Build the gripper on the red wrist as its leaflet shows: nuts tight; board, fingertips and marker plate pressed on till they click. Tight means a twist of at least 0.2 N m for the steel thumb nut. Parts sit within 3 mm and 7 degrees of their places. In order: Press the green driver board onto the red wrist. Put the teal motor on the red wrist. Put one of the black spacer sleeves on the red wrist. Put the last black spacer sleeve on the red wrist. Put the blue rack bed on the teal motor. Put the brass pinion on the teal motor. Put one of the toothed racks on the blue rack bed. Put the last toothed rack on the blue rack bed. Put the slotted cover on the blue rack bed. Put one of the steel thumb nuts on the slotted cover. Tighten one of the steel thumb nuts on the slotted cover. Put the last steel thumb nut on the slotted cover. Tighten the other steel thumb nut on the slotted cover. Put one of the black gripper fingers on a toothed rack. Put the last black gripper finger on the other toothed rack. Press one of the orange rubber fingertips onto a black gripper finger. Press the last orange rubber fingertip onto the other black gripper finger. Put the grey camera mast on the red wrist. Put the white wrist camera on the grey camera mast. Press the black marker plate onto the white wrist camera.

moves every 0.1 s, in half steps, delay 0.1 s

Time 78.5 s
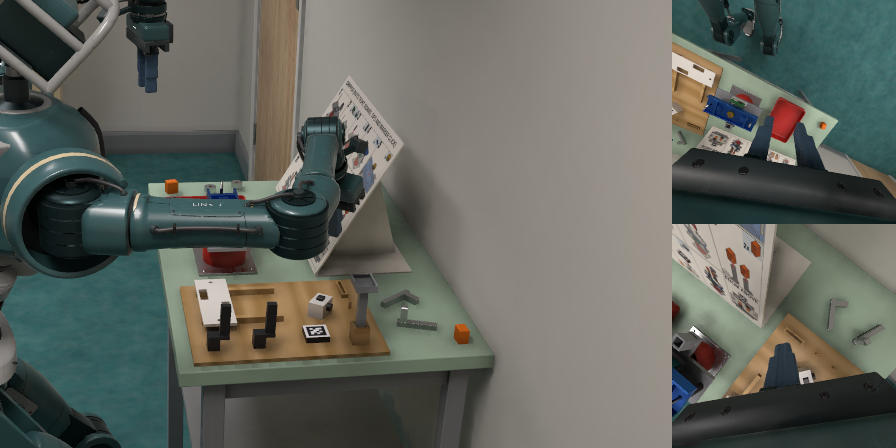C525 R517705682514595529590500457000e502659591 L428659734500600500453500588029e361629761

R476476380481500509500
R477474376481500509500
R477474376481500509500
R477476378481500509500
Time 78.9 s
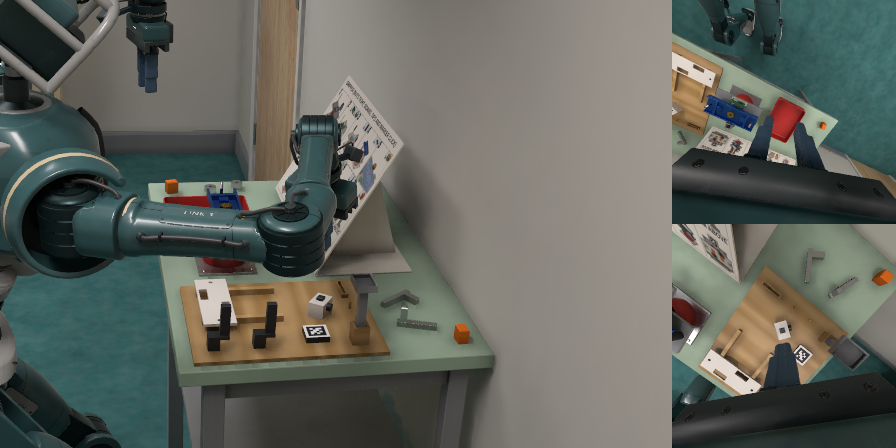C525 R512700656509598517590499457000e500656572 L428659734500600500453500588029e361629761

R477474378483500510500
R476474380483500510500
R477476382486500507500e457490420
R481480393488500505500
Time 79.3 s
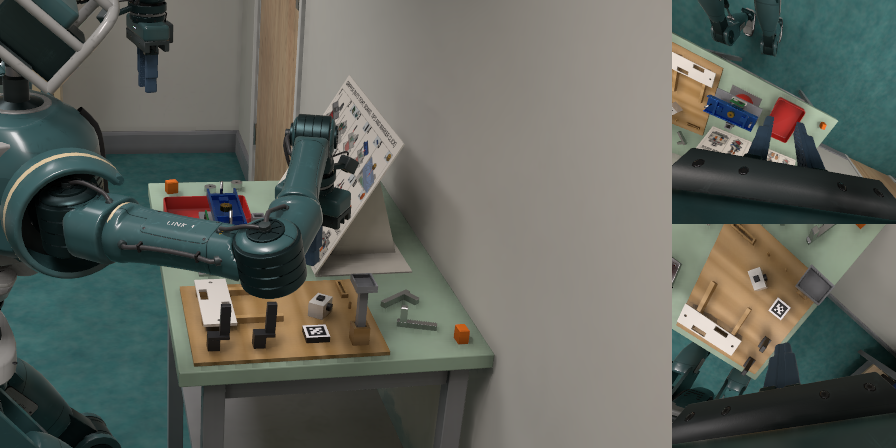C525 R507694630503600505590500457000e493655554 L428659734500600500453500588029e361629761

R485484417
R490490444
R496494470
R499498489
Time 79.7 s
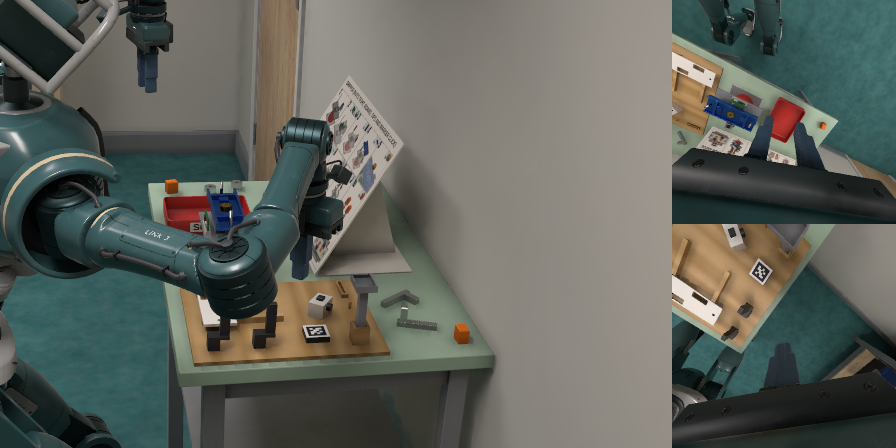C525 R503690611501600501590500457000e484655540 L428659734500600500453500588029e361629761

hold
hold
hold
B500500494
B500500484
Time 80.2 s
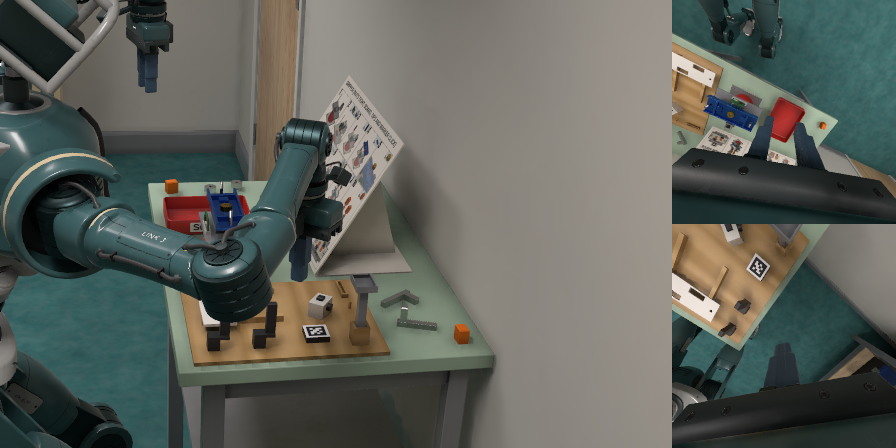C525 R503690610500600500590500457000e483655539 L428659734500600500453500588029e361629761

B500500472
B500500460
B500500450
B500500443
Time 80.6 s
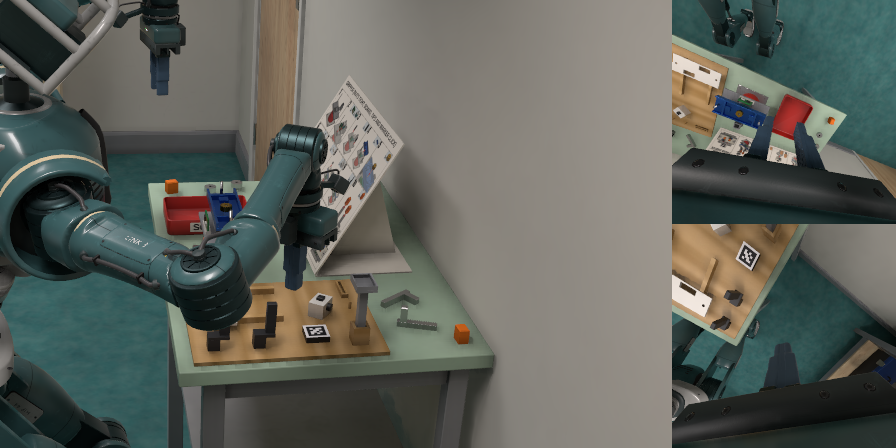C525 R501690601500600500586500450000e475655532 L435659730500600500460500592029e371629762

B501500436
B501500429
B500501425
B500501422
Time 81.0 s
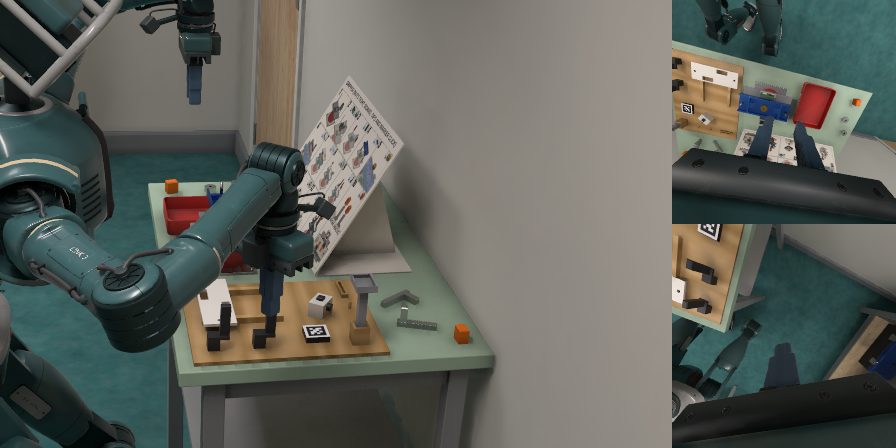C525 R493690579500600500575500434000e454655517 L453659719500600500479500598029e396629763

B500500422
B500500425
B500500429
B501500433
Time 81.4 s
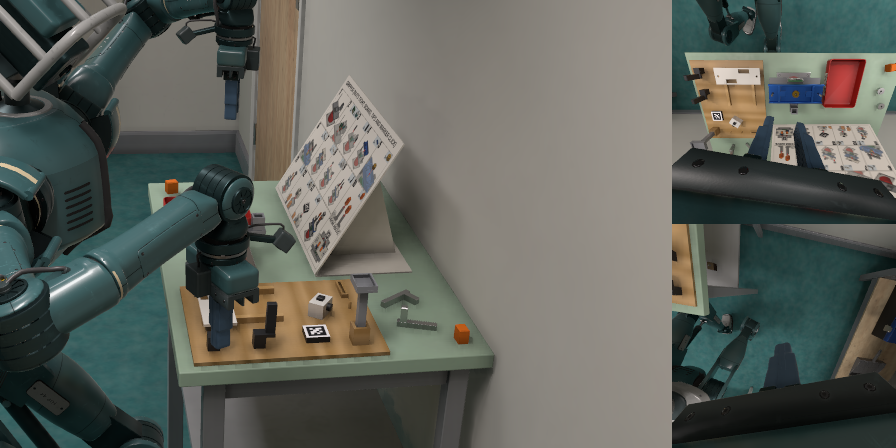C525 R477690556500600500557500418000e425655504 L472659701500600500502500600029e426629757

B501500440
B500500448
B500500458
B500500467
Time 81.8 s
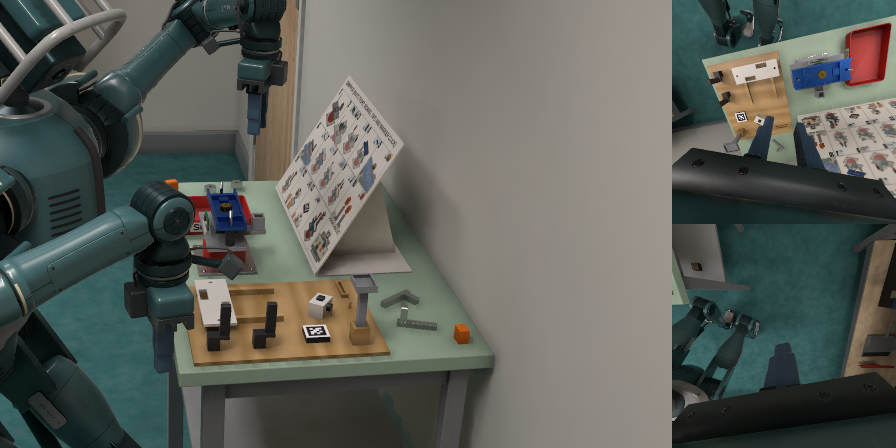C525 R461690541500600500541500409000e400655500 L483659684500600500521500598029e449629748

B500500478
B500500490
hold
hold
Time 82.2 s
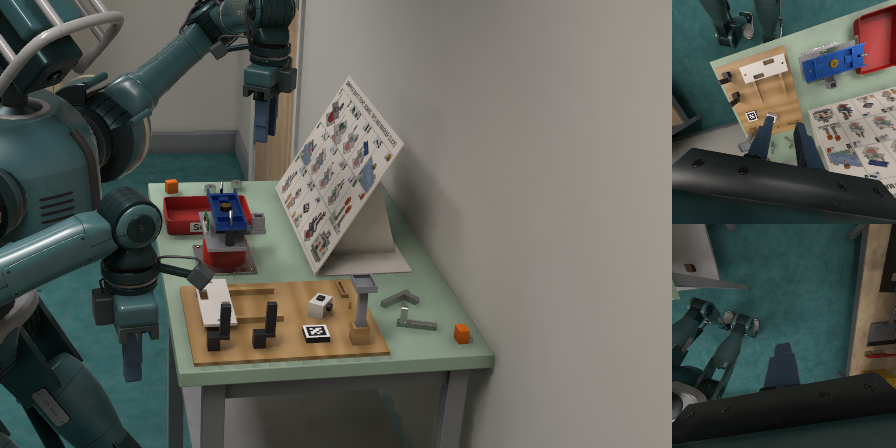C525 R454690536500600500535500406000e390655499 L486659677500600500528500596029e457629743

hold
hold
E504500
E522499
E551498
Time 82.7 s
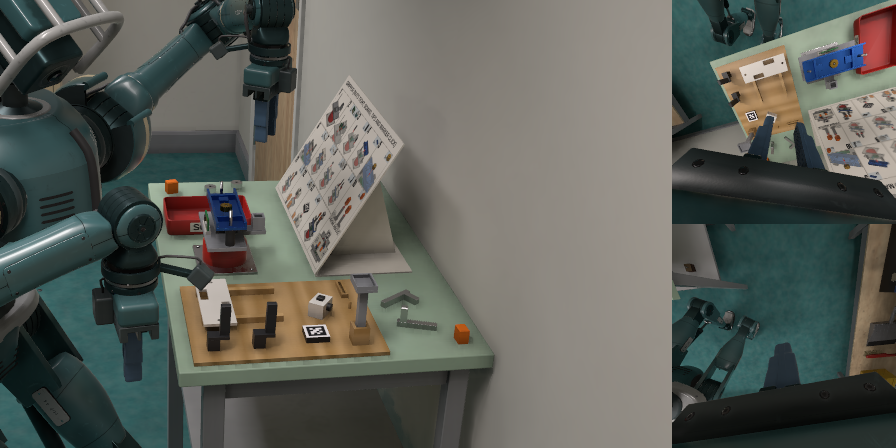C525 R454690536500600500535500406000e391655499 L486659678500600500528500596029e456629743

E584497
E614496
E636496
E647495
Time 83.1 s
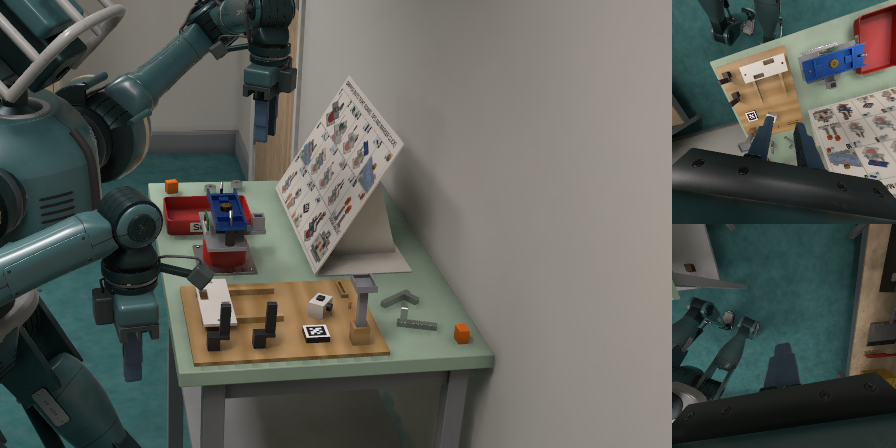C525 R454690536500600500535500406000e391655499 L486659678500600500528500596029e456629743

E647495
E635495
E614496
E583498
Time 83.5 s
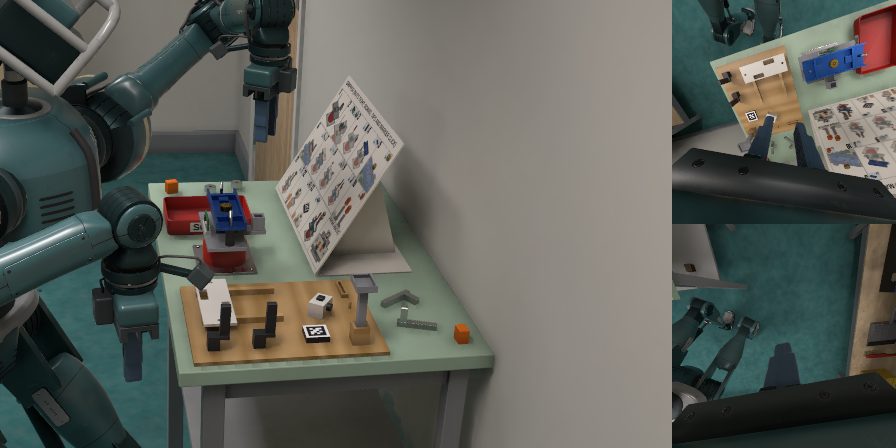C525 R454690536500600500535500406000e391655499 L486659678500600500528500596029e456629743

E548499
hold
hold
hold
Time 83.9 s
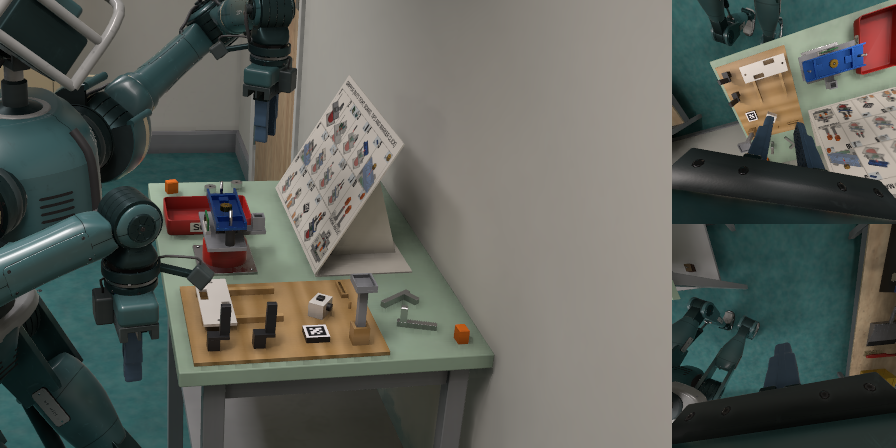C525 R454690536500600500535500406000e391655499 L486659678500600500528500596029e456629743

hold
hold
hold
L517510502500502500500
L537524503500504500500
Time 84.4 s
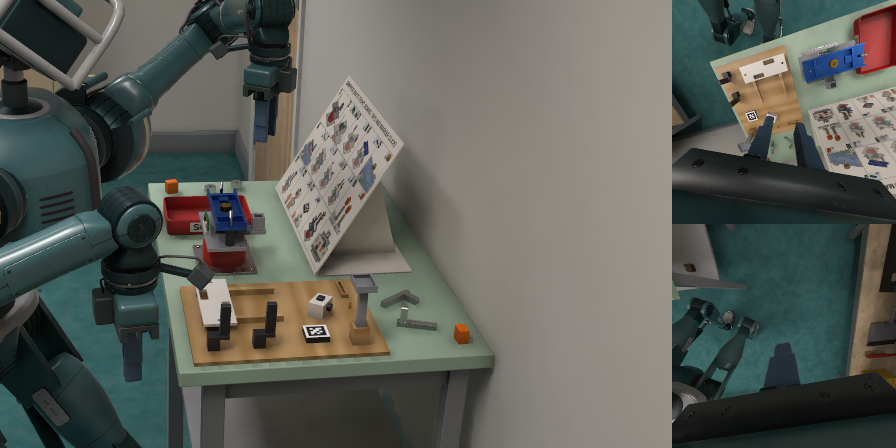C525 R454690536500600500535500406000e391655499 L486659678500600500528500596029e456629743

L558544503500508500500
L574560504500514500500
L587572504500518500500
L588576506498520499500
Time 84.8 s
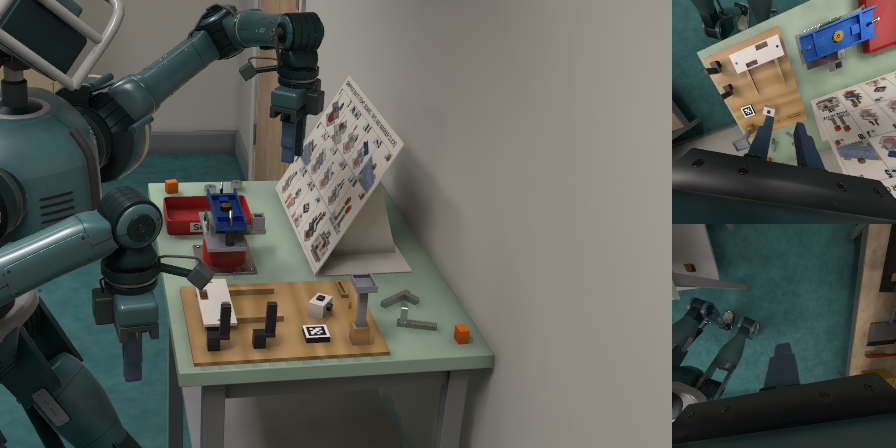C525 R454690536500600500535500406000e391655499 L500670678499600500536500593029e461632742

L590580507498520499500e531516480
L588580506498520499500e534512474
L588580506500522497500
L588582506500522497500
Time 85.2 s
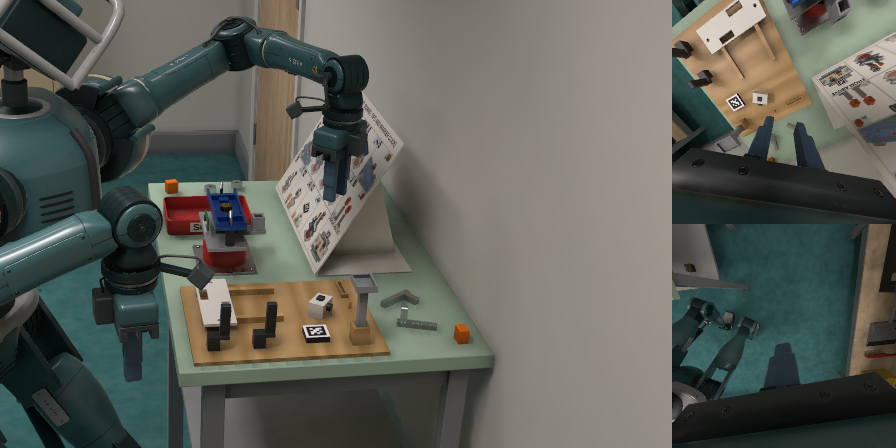C525 R454690536500600500535500406000e391655499 L520687680499600500550501587029e468636737

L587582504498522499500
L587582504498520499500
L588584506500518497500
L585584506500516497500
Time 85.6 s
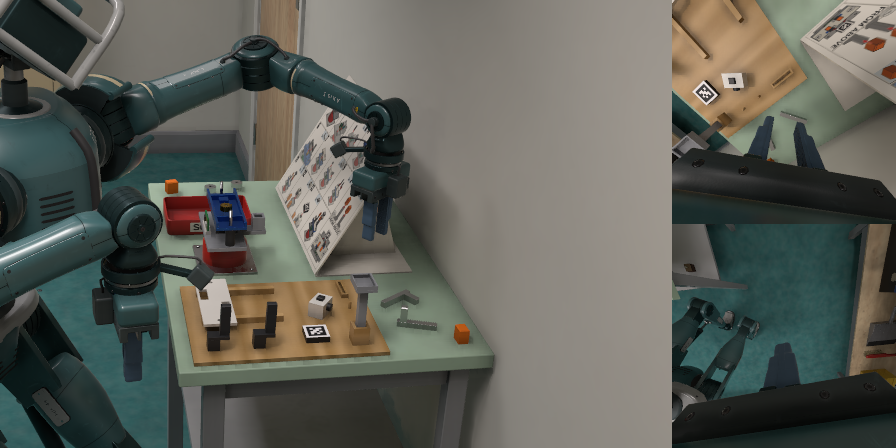C525 R454690536500600500535500406000e391655499 L538705681499600500563501578029e477642728

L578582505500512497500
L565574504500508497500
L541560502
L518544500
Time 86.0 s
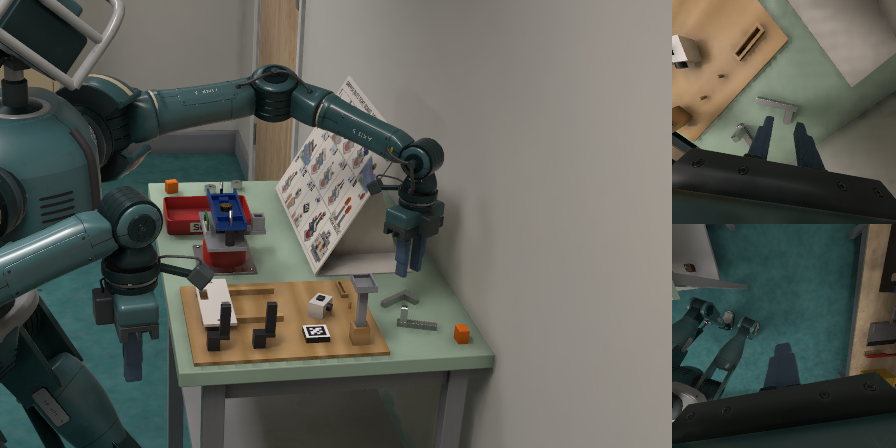C525 R454690536500600500535500406000e391655499 L554722682499600500569500572029e486652715

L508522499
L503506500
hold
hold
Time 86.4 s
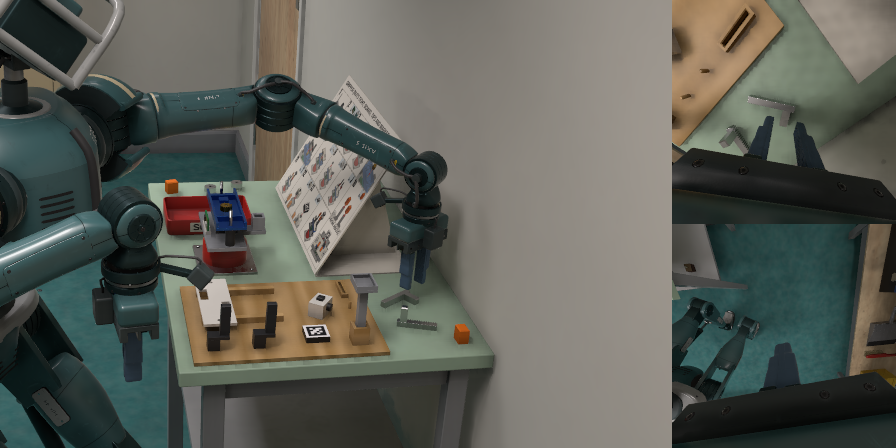C525 R454690536500600500535500406000e391655499 L555727682500600500569500572029e488655713

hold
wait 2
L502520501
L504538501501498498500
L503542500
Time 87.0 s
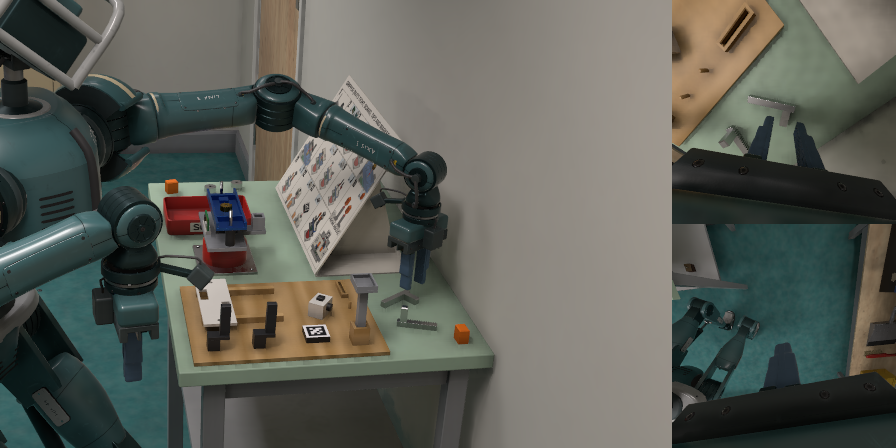C525 R454690536500600500535500406000e391655499 L555728682500600500569500572029e488656713

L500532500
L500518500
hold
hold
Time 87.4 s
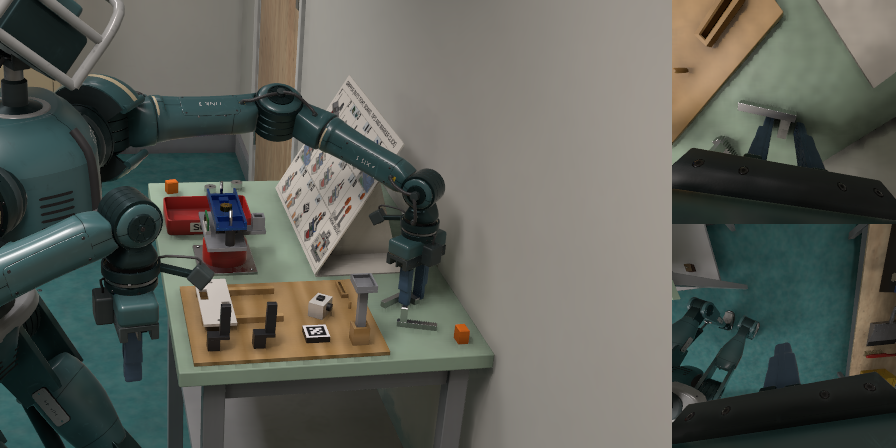C525 R454690536500600500535500406000e391655499 L556735682501600501569499573029e488659711

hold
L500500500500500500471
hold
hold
